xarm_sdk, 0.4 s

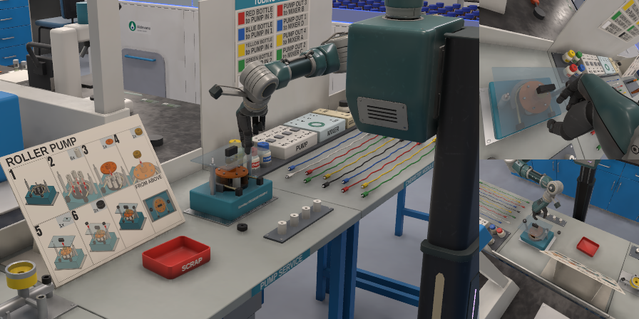R 492 -86 183, -1 -1 -100, 71 -70 0, 20, tips 15 23 124, 15 71 125, 6 43 74, -10 41 66, -21 39 60. Base. Camera -528 1342 768, 56 -76 -33, -81 -59 0
arm.set_servo_cartesian([492.4, -85.6, 183.1, -179.9, 0.5, 45.5])
arm.set_gripper_position(174)
arm.move_thumb(15.4, 22.5, 124.3)
arm.move_index(15.1, 71.3, 125.1)
arm.move_middle(6.1, 43.0, 73.9)
arm.move_ring(-9.6, 40.7, 65.5)
arm.move_little(-21.0, 38.7, 59.9)
base.move(0.0, 0.0, 0.0)

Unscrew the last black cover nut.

arm.set_servo_cartesian([536.0, -159.8, 190.2, -180.4, 0.4, 15.0])
arm.set_gripper_position(172)
arm.move_thumb(15.5, 22.3, 124.3)
arm.move_index(14.9, 71.8, 125.1)
arm.move_middle(5.9, 43.4, 73.7)
arm.move_ring(-9.6, 40.7, 65.6)
arm.move_little(-20.7, 38.6, 59.9)
base.move(0.1, 0.1, 0.0)
